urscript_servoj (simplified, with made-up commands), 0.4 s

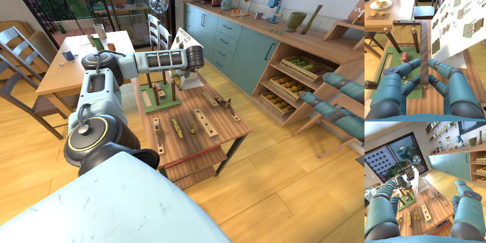R joints 40 25 -23 139 50 -64 129, 440 5 386, 58 81 -7, 73 -56 -38, 112, tips 19 -66 131, 19 66 131, -19 66 131, -19 -66 131. L joints 99 77 -99 104 -139 95 5, 501 552 194, 25 74 -62, 95 -33 -1, 8, tips 18 10 131, 19 -14 130, -19 -11 130, -19 10 130. Torso joints 641. Base. Head 49 50. Camera 104 60 537, 42 49 -77, 76 -65 0
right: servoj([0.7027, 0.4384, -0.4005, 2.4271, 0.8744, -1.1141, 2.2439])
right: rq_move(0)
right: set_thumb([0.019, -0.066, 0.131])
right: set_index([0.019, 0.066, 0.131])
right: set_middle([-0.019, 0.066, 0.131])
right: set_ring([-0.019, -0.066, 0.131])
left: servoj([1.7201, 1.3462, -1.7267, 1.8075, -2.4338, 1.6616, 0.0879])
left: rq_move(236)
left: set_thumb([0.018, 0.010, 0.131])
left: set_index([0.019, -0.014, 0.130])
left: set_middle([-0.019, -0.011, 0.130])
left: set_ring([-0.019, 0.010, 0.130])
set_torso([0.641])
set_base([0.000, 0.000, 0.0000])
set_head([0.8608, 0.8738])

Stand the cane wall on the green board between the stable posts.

left: servoj([1.6867, 1.4876, -1.7359, 1.8674, -2.4801, 1.5785, 0.0644])
left: rq_move(255)
left: set_thumb([0.018, -0.002, 0.125])
left: set_index([0.019, 0.005, 0.121])
left: set_middle([-0.019, 0.008, 0.122])
left: set_ring([-0.019, -0.007, 0.122])
set_base([0.000, 0.000, 0.0002])
